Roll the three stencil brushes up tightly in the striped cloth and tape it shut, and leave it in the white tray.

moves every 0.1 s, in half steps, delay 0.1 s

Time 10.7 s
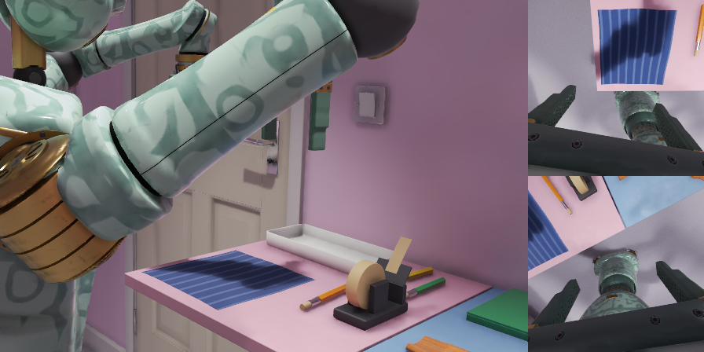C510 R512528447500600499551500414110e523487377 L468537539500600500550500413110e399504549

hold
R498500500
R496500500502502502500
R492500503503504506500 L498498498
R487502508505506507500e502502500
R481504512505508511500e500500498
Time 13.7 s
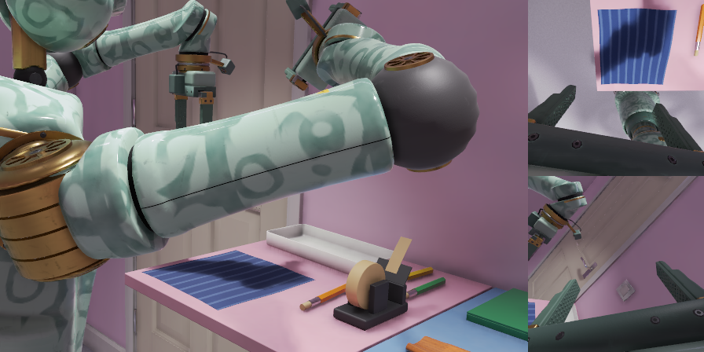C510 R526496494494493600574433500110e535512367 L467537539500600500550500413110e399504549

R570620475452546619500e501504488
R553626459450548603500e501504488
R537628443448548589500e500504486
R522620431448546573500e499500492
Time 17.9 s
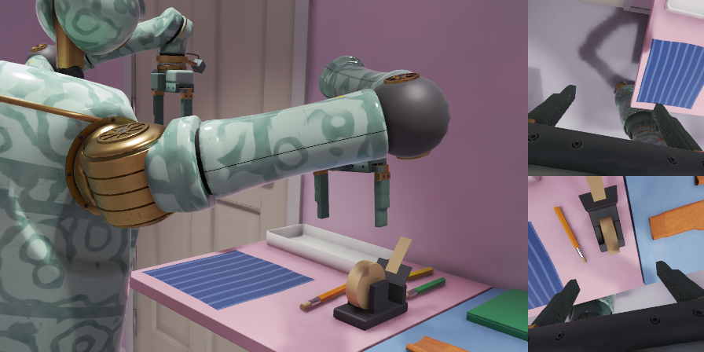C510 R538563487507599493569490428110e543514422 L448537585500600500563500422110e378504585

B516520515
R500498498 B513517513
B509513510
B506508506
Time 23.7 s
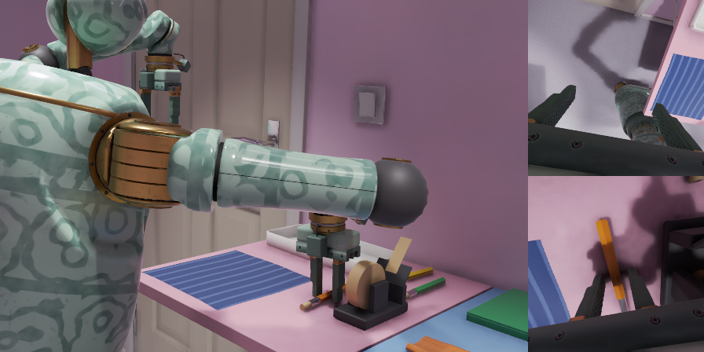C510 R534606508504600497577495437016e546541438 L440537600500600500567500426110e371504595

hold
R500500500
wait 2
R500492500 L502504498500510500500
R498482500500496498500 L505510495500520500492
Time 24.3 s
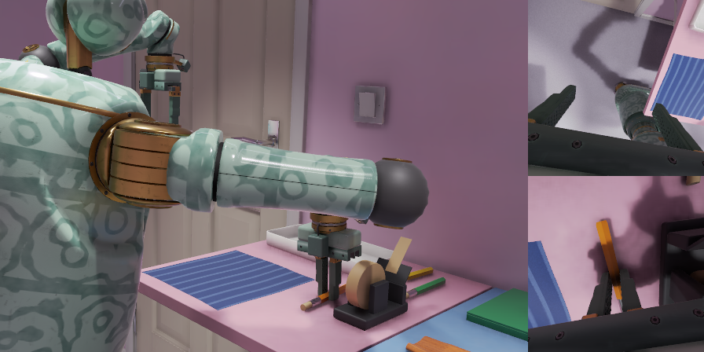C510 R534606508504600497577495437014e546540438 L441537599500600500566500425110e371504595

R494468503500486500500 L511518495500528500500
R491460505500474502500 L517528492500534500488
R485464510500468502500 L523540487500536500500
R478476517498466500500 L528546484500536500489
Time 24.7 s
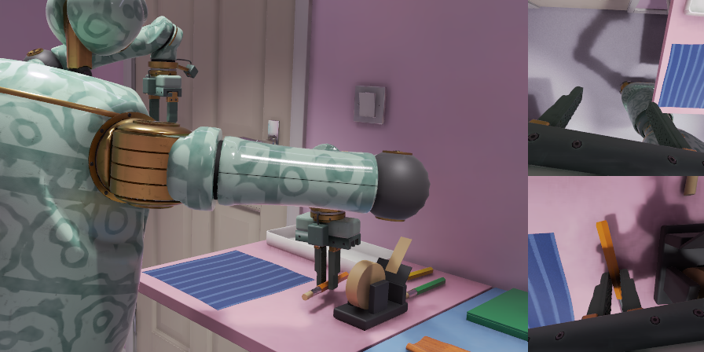C510 R533599509504600498585496448014e546537439 L444542598500600500547500412091e375508597

R469488524498466500500 L534550484500534500500
R461496529500464502500 L540552481500534498489
R454500532500464502500 L542552479500536498500
R450500536500466502500 L544552479500536500489
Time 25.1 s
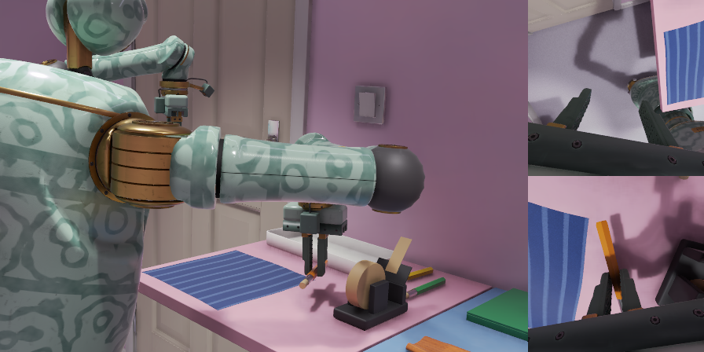C510 R525597514503600498596496473014e545537447 L452554594500600500522500402069e382515600

R448498539500466502500 L544552479500536500500
R448498539500464500500 L544552479502536498489
R448500537502464500500 L544552479502534498500
R448500537502466502500 L544552479500534500489
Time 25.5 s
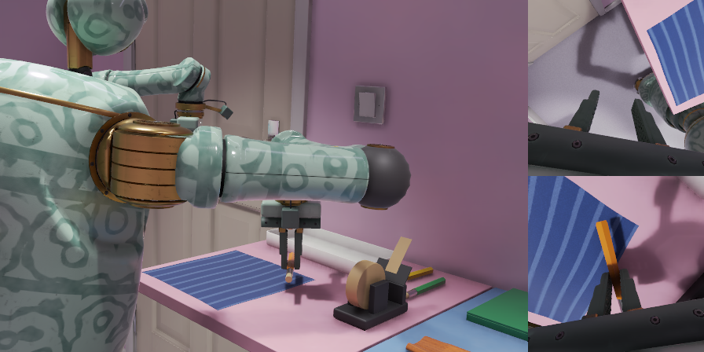C510 R514596523503600499600497500014e542539459 L462566589500600500494500400047e392522601

R450500536500466502500 L544552479500536500500
R450498536500466502500 L544552479500536498492
R450498536500466502500e476514547 L542552479500536498500
R452500534500464500500e474516548 L540550479500536500500
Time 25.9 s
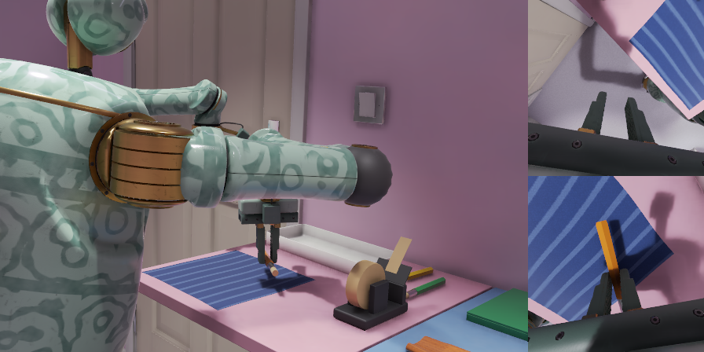C510 R503596531502600500596498527014e537541470 L472578585500600500467500406028e402530600

R457504529500464500500e477516539 L536550482500534500500
R465508524500466502500 L532548484500534498500
R474514519500466502500 L525540487502536498500
R481522512502466502500 L519532490502534498500
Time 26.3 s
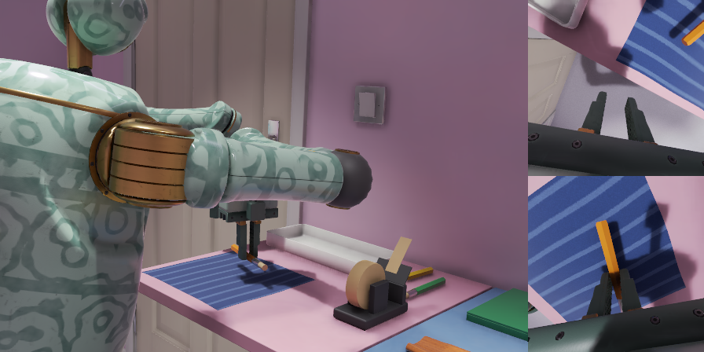C510 R494598538501600500586499552014e532545477 L480589581500600500442500418028e410539598

R491526507502472502500 L513522492500530500500
R496526502500478500500 L507512495500524500500
R498518500500488500500 L502504498
R498510498
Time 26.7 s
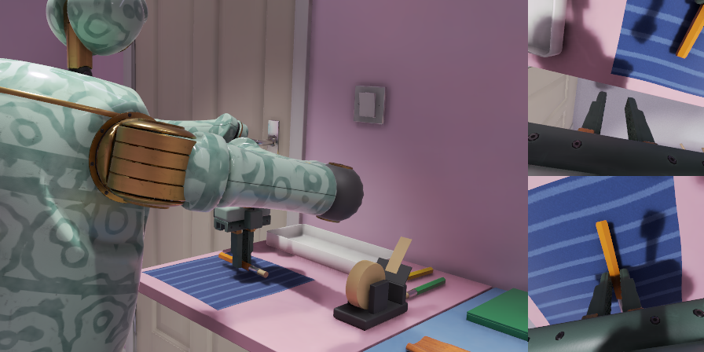C510 R492604539500600500574500568014e531550477 L482594580500600500427500432028e412543597

R500504498 L500498500500500500500
R500502498500500500510
R500502500500500500506
hold
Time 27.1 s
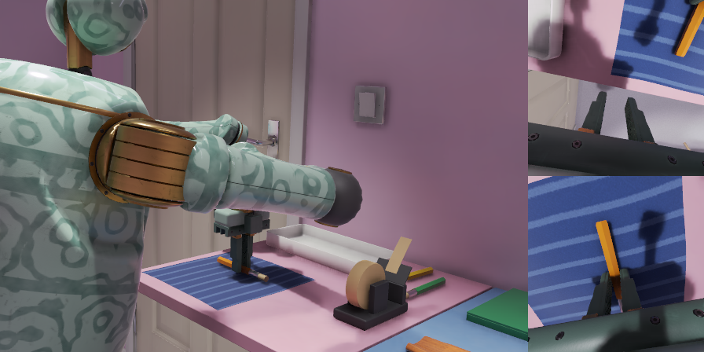C510 R492605539500600500573500568021e531551477 L483594580500600500427500432028e412543597

hold
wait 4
L498498498
hold
hold
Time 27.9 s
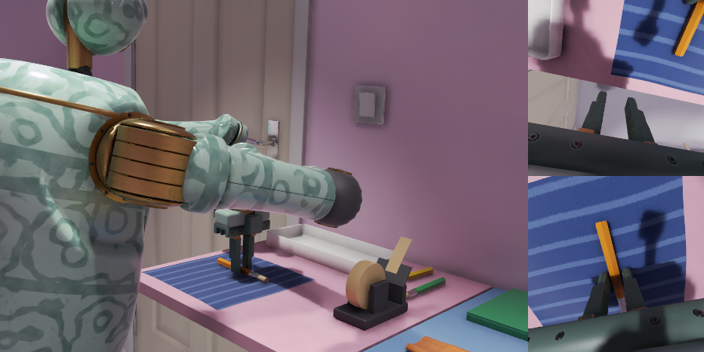C510 R492605539500600500573500568020e531551477 L482593580500600500427500432028e412542597

hold
R498490498
R500480498500502500500
R502462500502510500500
R504448500504518500500
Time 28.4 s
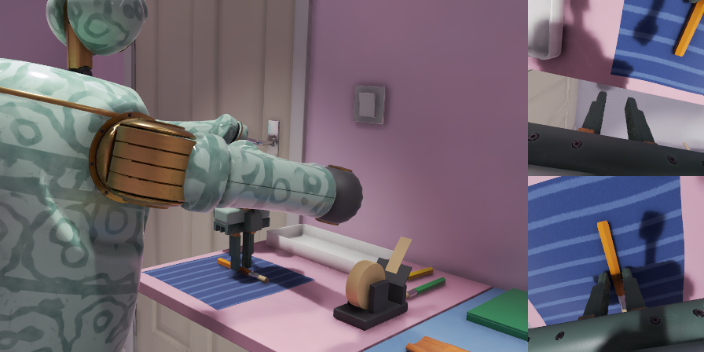C510 R492602539500600500575500567020e532547477 L482593580500600500427500432028e412542597

R512440499504528500500
R524440499504536500503
R540452501504538500500e516466480
R554468499506538499500 Le500508500
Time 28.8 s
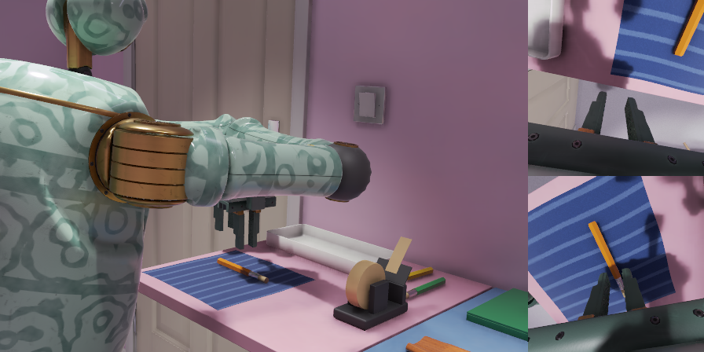C510 R496589539501600504588497548023e535538475 L482593580500600500427500432028e412542597

R570482499506538499500
R583492500506538499504
R593498499506538499500
R597500498506538499500
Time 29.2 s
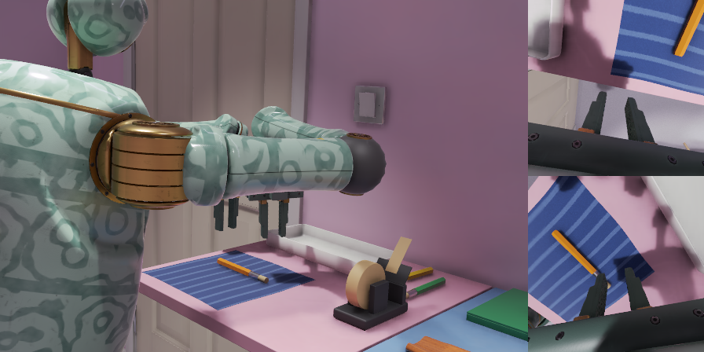C510 R513586540503600508598496520027e539536467 L482593580500600500427500432028e412543597

R598498498506536499500
R598498498506536499504
R597498498506538499500
R598498498506538499500
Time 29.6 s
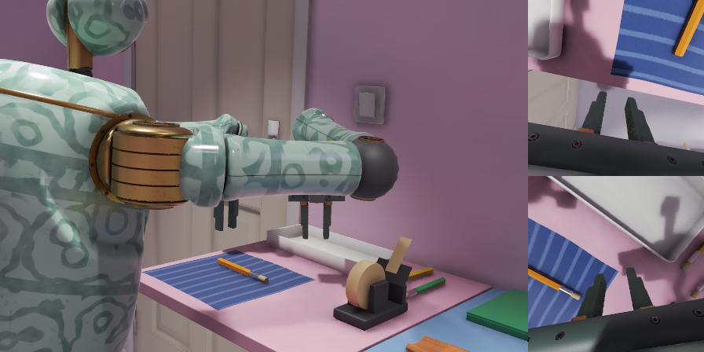C510 R535586539505599510599496491031e541537461 L482593580500600500427500432028e412543597

R598498498506538499500
R598498498506538497503
R595502499506538497500
R591508499508538499500
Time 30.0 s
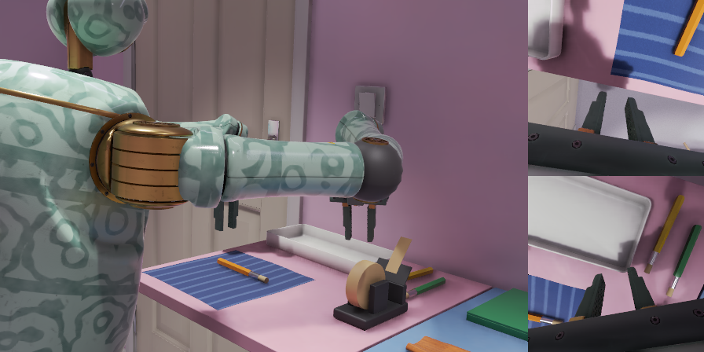C510 R557587539509599512592496462034e542537461 L482593580500600500427500432028e412543597

R583518500508538499500
R568524500506538497500
R553526502506538497500
R540524501506536497500
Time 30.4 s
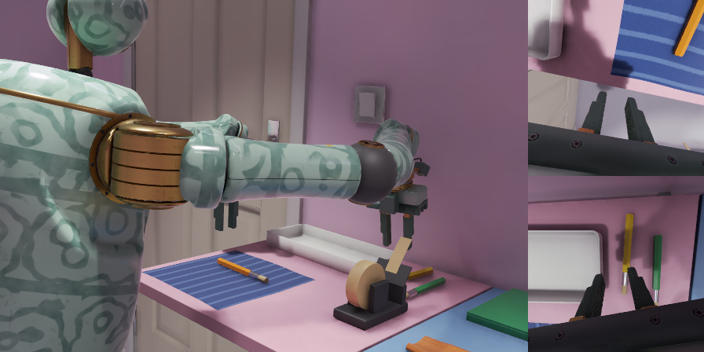C510 R575591539513598513577498436034e540539465 L482593580500600500427500432028e412543597

R524518501506528497500
R510510501504520500500
R502504500502510500500
hold
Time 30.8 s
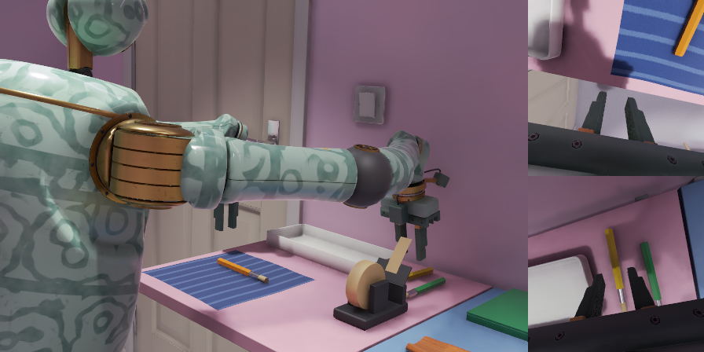C510 R579595539516598513563500423034e539540466 L482593580500600500427500432028e412543597

hold
hold
R498514498497500504500
R496528498493500509500
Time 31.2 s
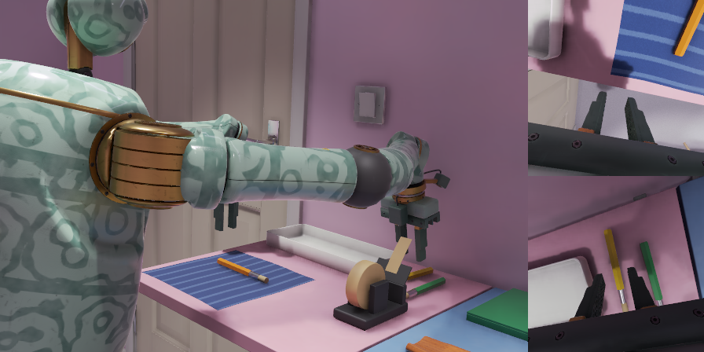C510 R579596539515598512563500422034e539541467 L482593580500600500427500432028e412543597

R494534499491500509500
R496532498491500509500
R498526498
R498520498
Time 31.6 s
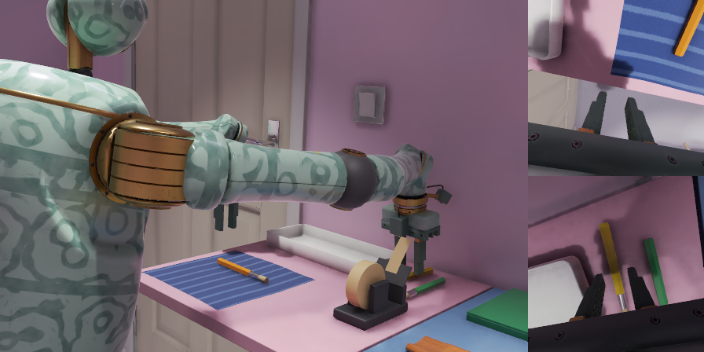C510 R578604539508599507563500422034e535543474 L482593580500600500427500432028e412543597

R500512498
R500504500
hold
hold
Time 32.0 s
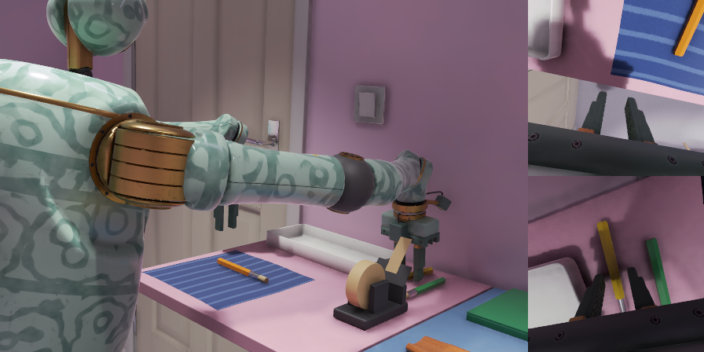C510 R578606539508599507563500422034e535544474 L482593580500600500427500432028e412543597

R500500498500500500466
hold
hold
hold
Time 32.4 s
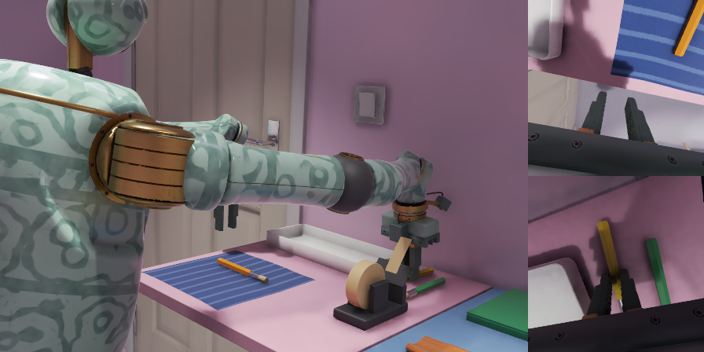C510 R578606539508599507563500422014e534544474 L482593580500600500427500432028e412543597

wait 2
R498490500
R498478500500496500500
R494462499500484500500
R486450500500474500500
R474450501500468500500
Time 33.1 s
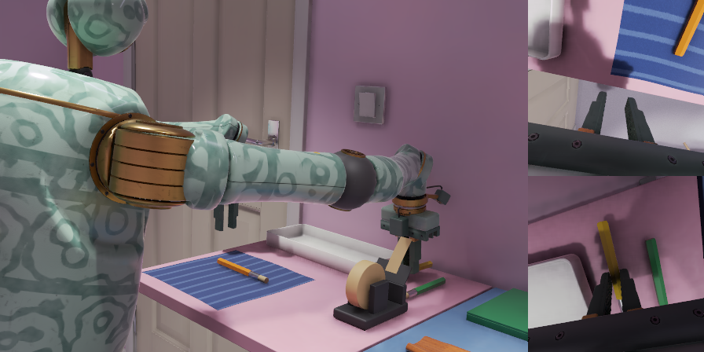C510 R578600539508599508569500428014e536542472 L482593580500600500427500432028e412543597

R462456503500464500500
R448470502500462500500
R436486504498464502500
R424496503498464502500
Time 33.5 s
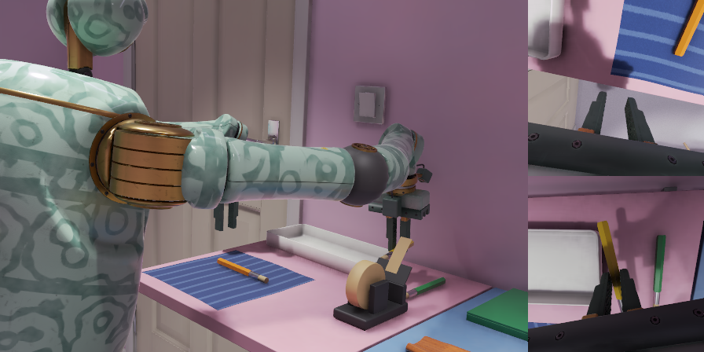C510 R568592539506599510586500449014e539540466 L482593580500600500427500432028e412543597

R414500506500462500500
R410500505500462500500e505500487
R408500505498464502500
R408500505498464502500
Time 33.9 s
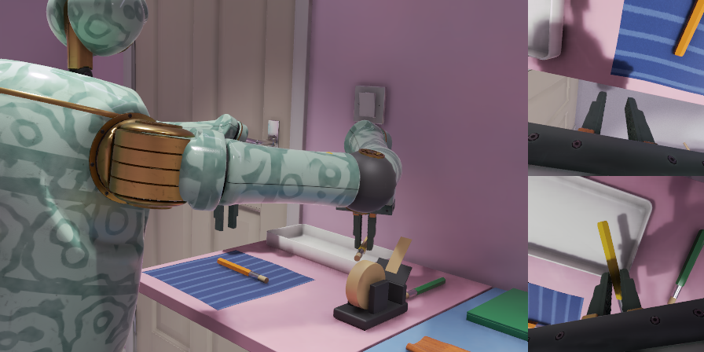C510 R550591541503599511597499476014e540541462 L482593580500600500427500432028e412543597

R408502505498464500500
R408500505500464500500
R406500507500464502500
R406500507498462502500
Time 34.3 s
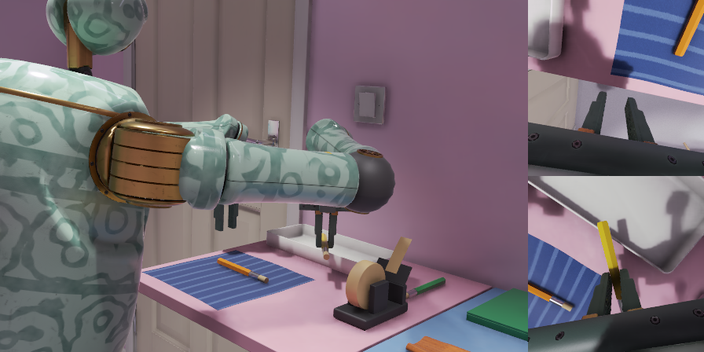C510 R530591542500599511600499503014e539542465 L482593580500600500427500432028e412543597

R410500505498462500500
R416504504500464500500
R422508503500464500500
R432514504500464500500
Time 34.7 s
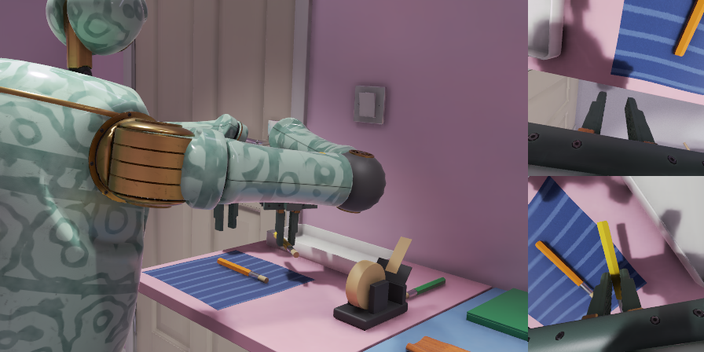C510 R510592543497599510595500532014e536544470 L482593580500600500427500432028e412543597

R444522503500464500500
R458534501500464500500
R470540502500464500500
R484536500500470500500
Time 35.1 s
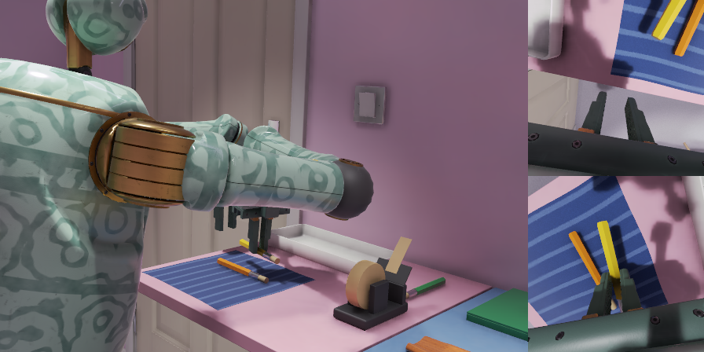C510 R499598544495599509582500557014e533550474 L482593580500600500427500432028e412543597

R492528499500478500500
R498520500500488500500
R500512500
R500506498
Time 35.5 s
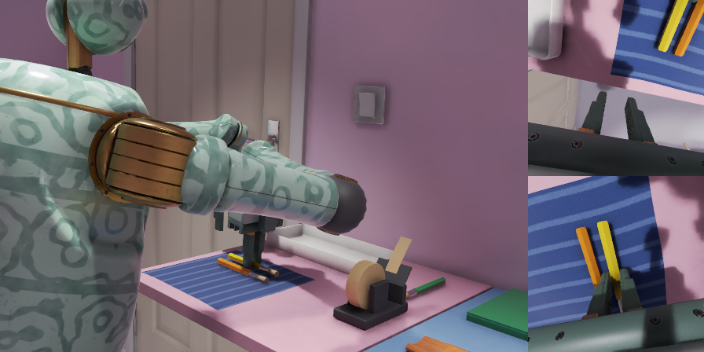C510 R497604544493599508573500568014e532554474 L482593580500600500427500432028e412543597

R500502498500500500510
R500500500500500500506
hold
hold
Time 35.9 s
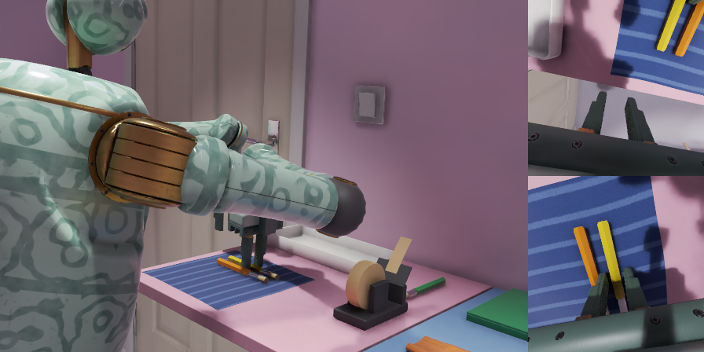C510 R497605544493599508573500568020e532554474 L482593580500600500427500432028e412543597

hold
hold
R498490498
R500480498500502500500
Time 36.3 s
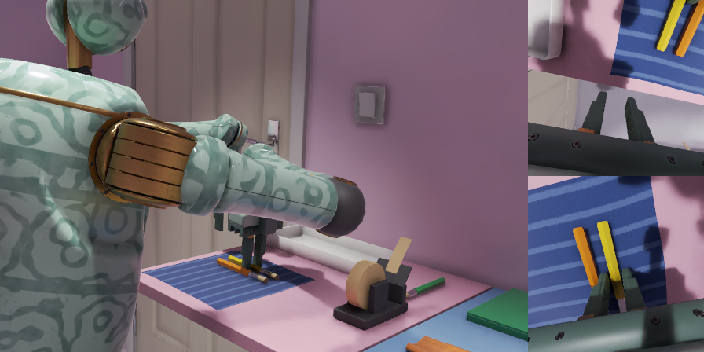C510 R497604544493599508573500568020e532554474 L482593580500600500427500432028e412543597

R502464498500510498500
R504450498500518498500
R514446496500526496500e510460501
R527452493497534494503
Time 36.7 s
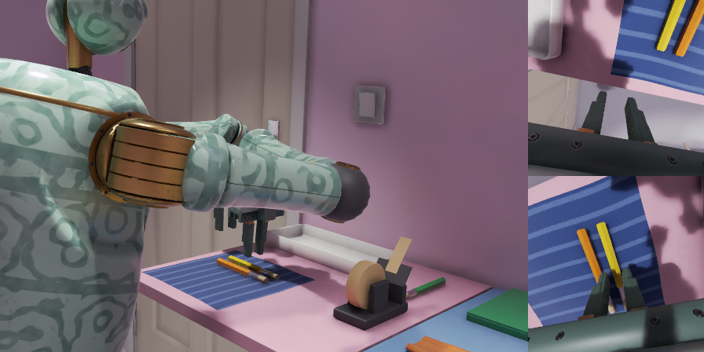C510 R499595544496600508582498558020e534546474 L482593580500600500427500432028e412543597

R541468489495536495500
R553482486497536494500
R568492482497536494500
R580498478497536494504
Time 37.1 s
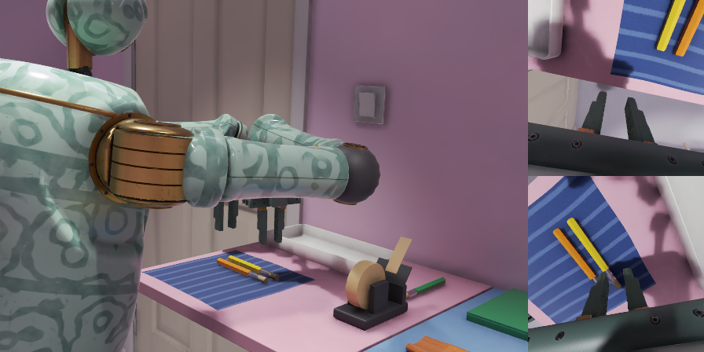C510 R511590541503600506594496533023e537539470 L482593580500600500427500432028e412543597

R588498475497536494500
R594498475497536494500
R596498474497536494500
R594498475497536492504
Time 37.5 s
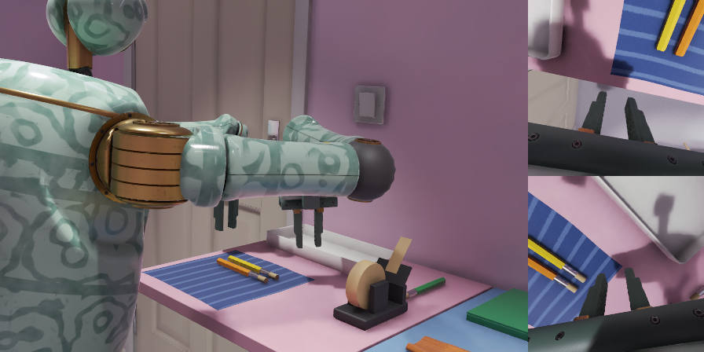C510 R531590535508600502600492506027e541537463 L482593580500600500427500432028e412543597

R596498474497536492500
R594498475497536494500
R593498473497538494500
R593500473497536492503
